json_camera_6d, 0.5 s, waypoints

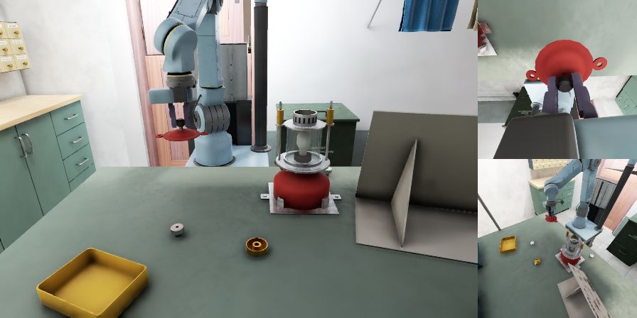R -139 -96 788, 4 92 38, -99 7 -8, 21. Base. Camera 405, -3 -92 -39
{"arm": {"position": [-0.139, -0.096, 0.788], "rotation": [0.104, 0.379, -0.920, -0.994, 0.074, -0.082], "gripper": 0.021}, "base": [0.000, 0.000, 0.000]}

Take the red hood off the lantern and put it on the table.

{"arm": {"position": [-0.283, -0.008, 0.860], "rotation": [0.185, 0.366, -0.912, -0.982, 0.097, -0.160], "gripper": 0.000}, "base": [0.000, 0.000, 0.000]}
